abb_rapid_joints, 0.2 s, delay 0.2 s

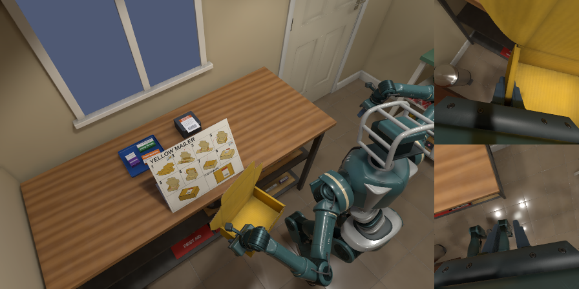R joints 152 68 -115 131 -63 95 61, 315 -258 1014, 22 0 -98, 0 -100 0, 28. L joints 105 137 -60 100 -87 102 -16, 90 662 1005, 45 20 -87, 37 -93 -2, 9. Torso joints 259. Base. Camera -230 853 2095, 55 -27 -79, -48 -87 -5
T_ROB_R: MoveAbsJ [151.9,68.1,-114.7,131.5,-62.8,94.9,60.7], vmax, fine, tool0;
T_ROB_R: g_MoveTo 28.2;
T_ROB_L: MoveAbsJ [104.5,136.8,-59.9,100.0,-86.5,102.4,-16.1], vmax, fine, tool0;
T_ROB_L: g_MoveTo 8.9;
Set_torso [259.3];
Set_base [0.0,0.0,0.0];

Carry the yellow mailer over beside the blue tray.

T_ROB_R: MoveAbsJ [151.9,68.0,-114.7,131.4,-62.8,94.9,60.8], vmax, fine, tool0;
T_ROB_L: MoveAbsJ [104.5,136.8,-60.0,99.8,-86.4,102.4,-16.1], vmax, fine, tool0;
T_ROB_L: g_MoveTo 0.0;
Set_base [-4.5,56.3,-2.1];
